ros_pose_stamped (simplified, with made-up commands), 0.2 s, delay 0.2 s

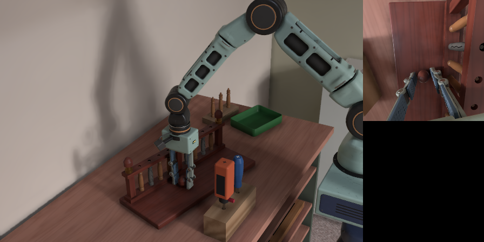R 532 103 48, 0 0 -100, 100 0 0, 39. Base. Camera -139 1143 938, 47 -74 -48, -85 -52 -4
pose: {position: {x: 0.5325, y: 0.1033, z: 0.0480}, orientation: {x: -0.708, y: -0.706, z: 0.003, w: 0.000}}
gripper: {position: 0.0392}
base: {forward: 0.0000, left: 0.0000, turn_left: 0.000}

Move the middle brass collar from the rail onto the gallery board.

pose: {position: {x: 0.5333, y: 0.1032, z: 0.1045}, orientation: {x: -0.711, y: -0.703, z: 0.002, w: 0.000}}
base: {forward: -0.0001, left: -0.0001, turn_left: 0.000}
